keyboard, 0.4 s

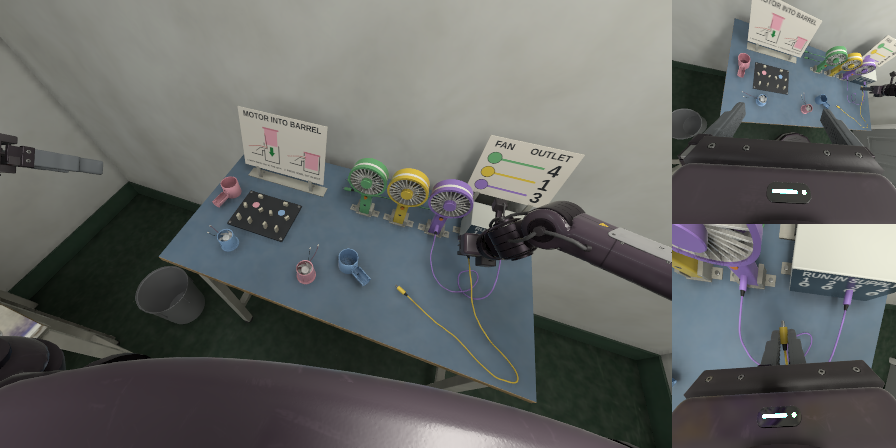R 352 639 353, 8 92 38, 99 -2 -14, 11. L -413 305 322, 47 73 50, 88 -32 -36, 110. Base. Camera 740, 0 82 57, 100 0 0

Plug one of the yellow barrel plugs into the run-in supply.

R> d34 f34 w32 i1 e11 j2 x10
